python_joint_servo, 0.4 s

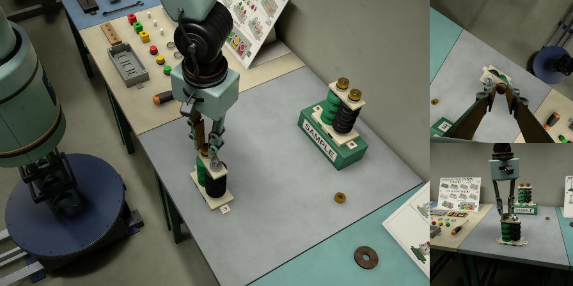R joints 52 37 122 0 21 -77, 425 -502 183, 0 0 -100, -43 90 0, 29. Torso joints 227. Camera 159 -1014 970, 29 52 -81, 87 -49 0
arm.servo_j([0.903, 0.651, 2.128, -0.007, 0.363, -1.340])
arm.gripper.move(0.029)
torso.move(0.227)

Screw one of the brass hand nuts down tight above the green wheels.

arm.servo_j([0.904, 0.651, 2.126, 0.002, 0.363, -0.675])
arm.gripper.move(0.020)
